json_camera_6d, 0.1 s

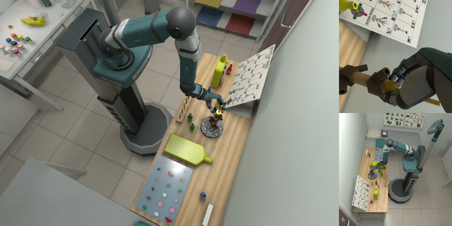R 265 -8 984, 39 87 30, 88 -44 15, 21, tips 15 29 124, 21 65 125, 4 65 126. Base. Camera 1163, -6 -40 -91
{"arm": {"position": [0.265, -0.008, 0.984], "rotation": [-0.260, -0.205, 0.944, 0.885, -0.442, 0.148], "gripper": 0.021, "thumb": [0.015, 0.029, 0.124], "index": [0.021, 0.065, 0.125], "middle": [0.004, 0.065, 0.126]}, "base": [0.000, 0.000, 0.000]}

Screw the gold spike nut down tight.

{"arm": {"position": [0.265, -0.007, 0.983], "rotation": [-0.264, -0.223, 0.938, 0.889, -0.435, 0.146], "gripper": 0.006, "thumb": [0.015, 0.038, 0.122], "index": [0.021, 0.059, 0.124], "middle": [0.004, 0.060, 0.125]}, "base": [0.000, 0.000, 0.000]}
